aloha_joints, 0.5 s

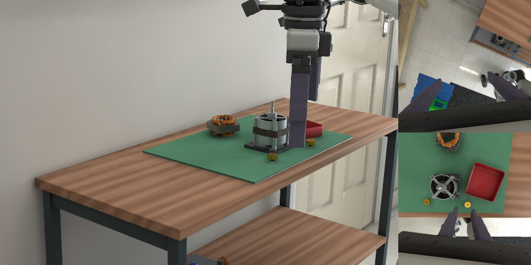R joints 117 56 -108 123 -75 86 -76, 368 -224 942, 0 0 -100, -63 -78 0, 35. L joints -17 120 23 94 119 -92 15, 408 447 1045, 0 0 -100, 0 -100 0, 128. Torso joints 310. Base. Camera 432 1514 1343, 12 -95 -28, -99 -13 2
[-0.291, 2.094, 0.406, 1.634, 2.074, -1.605, 0.255, 1.00, 2.040, 0.972, -1.876, 2.146, -1.303, 1.506, -1.335, 0.27, 0.310, 0.000, 0.000, 0.000]

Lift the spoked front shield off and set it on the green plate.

[-0.289, 2.095, 0.407, 1.634, 2.075, -1.607, 0.255, 1.00, 2.052, 0.761, -1.886, 1.806, -1.228, 1.521, -0.949, 0.30, 0.309, 0.000, 0.000, 0.000]
